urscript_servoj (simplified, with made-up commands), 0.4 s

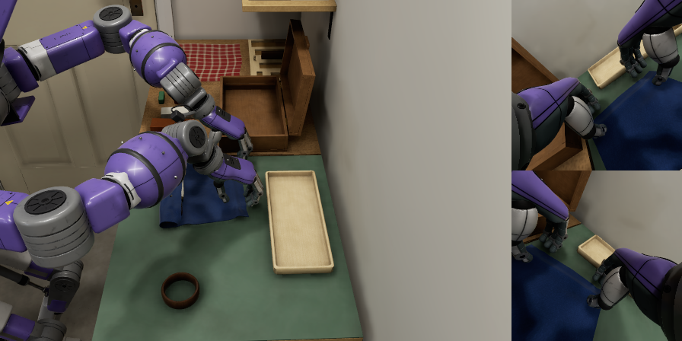R joints 136 26 -101 87 -109 60 -121, 646 -22 885, -1 5 -100, 98 20 0, 33, tips 15 23 124, 21 70 125, 4 71 125, -12 71 122. L joints 137 39 -101 97 68 -63 63, 629 107 884, 0 -5 -100, -100 7 0, 32, tips 15 -24 124, 21 -70 125, 4 -71 125, -13 -71 122. Torso joints 283. Base. Camera 649 -789 1634, 4 75 -66, 100 -4 2
right: servoj([2.3793, 0.4461, -1.7591, 1.5189, -1.9079, 1.0446, -2.1082])
right: rq_move(169)
right: set_thumb([0.015, 0.023, 0.124])
right: set_index([0.021, 0.070, 0.125])
right: set_middle([0.004, 0.071, 0.125])
right: set_ring([-0.012, 0.071, 0.122])
left: servoj([2.3968, 0.6730, -1.7703, 1.6992, 1.1805, -1.0986, 1.1081])
left: rq_move(170)
left: set_thumb([0.015, -0.024, 0.124])
left: set_index([0.021, -0.070, 0.125])
left: set_middle([0.004, -0.071, 0.125])
left: set_ring([-0.013, -0.071, 0.122])
set_torso([0.283])
set_base([0.000, 0.000, 0.0000])

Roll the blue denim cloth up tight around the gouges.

right: servoj([2.3421, 0.4456, -1.7738, 1.5183, -1.9464, 1.0185, -2.0802])
right: rq_move(170)
right: set_index([0.021, 0.071, 0.125])
left: servoj([2.3549, 0.6712, -1.7793, 1.6978, 1.1382, -1.0719, 1.1215])
left: rq_move(169)
left: set_thumb([0.015, -0.023, 0.124])
left: set_index([0.021, -0.071, 0.125])
left: set_middle([0.004, -0.070, 0.125])
